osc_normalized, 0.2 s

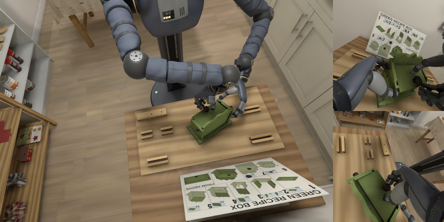R 502 32 949, 32 11 -94, -67 -68 -30, 35, tips 15 22 125, 21 72 125, 4 72 125, -13 72 122, -28 74 109. L 511 122 917, 27 -82 -50, -95 -31 -2, 79, tips 15 -1 124, 21 -95 126, 4 -95 125, -12 -90 122, -28 -92 108. Camera 816 -138 1685, -43 -1 -90, 24 96 -12

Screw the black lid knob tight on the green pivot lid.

[0.003, -0.011, 0.006, -0.002, 0.000, 0.011, 0.47, 0.000, 0.040, 0.000, 0.000, -0.028, -0.003, 0.000, -0.036, 0.000, 0.000, -0.028, 0.000, 0.000, -0.032, 0.000, 0.000, 0.000, 0.000, 0.000, 0.000, 0.000, -0.34, 0.000, 0.000, 0.000, 0.000, 0.000, 0.000, 0.000, 0.000, 0.000, 0.000, 0.000, 0.000, 0.000, 0.000, 0.000]
